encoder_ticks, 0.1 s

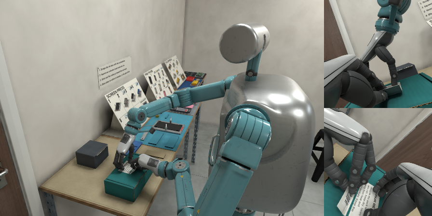R joints 74 7 -83 69 80 -50 -20, 506 83 86, 0 0 -100, 23 97 1, 37, tips 15 20 124, 21 71 125, 4 71 125. L joints 20 34 -66 119 -51 -65 104, 451 83 90, 67 -29 -69, -74 -24 -62, 0, tips 15 -39 124, 21 -48 125, 5 -53 125. Torso joints 343. Base. Camera 108 790 702, 29 -87 -39, -95 -33 3
2888,2133,1104,2832,2962,1477,1817,37,15,20,124,21,71,125,4,71,125,2277,2430,1295,3401,1466,1305,3234,0,15,-39,124,21,-48,125,5,-53,125,343,0,0,2048

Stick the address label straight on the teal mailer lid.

2882,2132,1102,2828,2962,1480,1812,36,16,23,124,21,73,125,4,72,126,2277,2431,1296,3405,1467,1304,3232,0,18,-51,120,20,-41,122,4,-51,124,343,0,0,2048
